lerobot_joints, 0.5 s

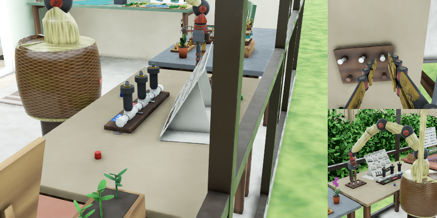R joints -11 35 31 73 0 41 27, 674 128 85, 0 -1 -100, 27 96 -1, 30. Torso joints 278. Base. Camera 667 -1770 633, -8 92 -38, 100 9 -1
{"j1.pos": -11.3, "j2.pos": 35.2, "j3.pos": 30.8, "j4.pos": 72.6, "j5.pos": -0.4, "j6.pos": 41.4, "j7.pos": 27.1, "grip.pos": 23, "t1.pos": 278.3, "forward.pos": 0.0, "left.pos": 0.0, "turn_left.pos": 0.0}

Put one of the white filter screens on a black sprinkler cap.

{"j1.pos": -11.3, "j2.pos": 36.9, "j3.pos": 31.4, "j4.pos": 71.9, "j5.pos": -0.4, "j6.pos": 39.8, "j7.pos": 27.3, "grip.pos": 23, "t1.pos": 278.3, "forward.pos": 0.0, "left.pos": 0.0, "turn_left.pos": 0.0}
